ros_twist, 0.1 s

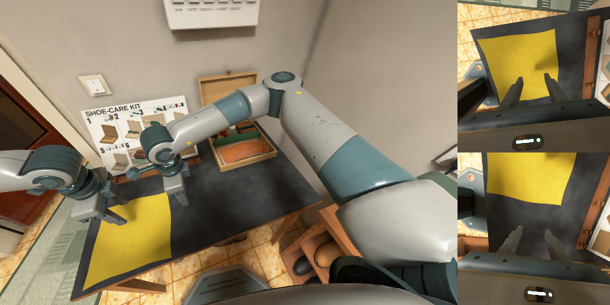R 435 90 101, 7 0 -100, 99 13 7, 60. L 409 287 99, 7 0 -100, 99 13 7, 58. Head -11 46. Camera 134 -14 598, 68 -14 -72, -20 -98 0

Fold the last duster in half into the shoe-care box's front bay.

right_twist: {linear: {x: -0.072, y: 0.155, z: -0.036}, angular: {x: -0.05, y: 0.14, z: 0.00}}
right_gripper: {position: 0.060}
left_twist: {linear: {x: -0.062, y: 0.159, z: -0.040}, angular: {x: -0.05, y: 0.13, z: 0.00}}
left_gripper: {position: 0.062}
head: {pan: 0.00, tilt: 0.00}
